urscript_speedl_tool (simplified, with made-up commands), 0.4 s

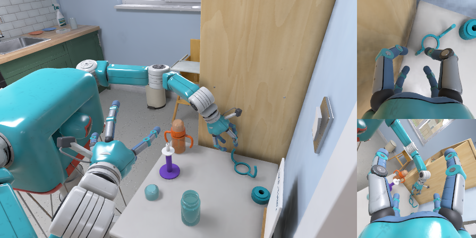R -130 309 404, 7 7 100, 99 -13 -6, 126, tips 0 -73 123, 72 0 123, 0 72 123, -72 0 123. L 176 567 671, 52 85 -6, 53 -37 -76, 49, tips 0 31 123, 32 0 123, 0 -31 123, -31 0 123. Base. Camera 657, -2 56 83, 100 3 0

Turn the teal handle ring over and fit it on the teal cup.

right: speedl(in_tool([0.000, 0.000, 0.000, 0.00, 0.00, 0.00]), a=5)
right: rq_move(0)
right: set_thumb([0.000, 0.000, 0.000])
right: set_index([0.000, 0.000, 0.000])
right: set_middle([0.000, 0.000, 0.000])
right: set_ring([0.000, 0.000, 0.000])
left: speedl(in_tool([-0.011, -0.016, 0.085, 0.00, 0.00, 0.00]), a=5)
left: rq_move(184)
left: set_thumb([0.000, -0.014, 0.000])
left: set_index([-0.010, 0.000, 0.000])
left: set_middle([0.000, 0.010, 0.000])
left: set_ring([0.010, 0.000, 0.000])
set_base([0.000, 0.000, 0.000])
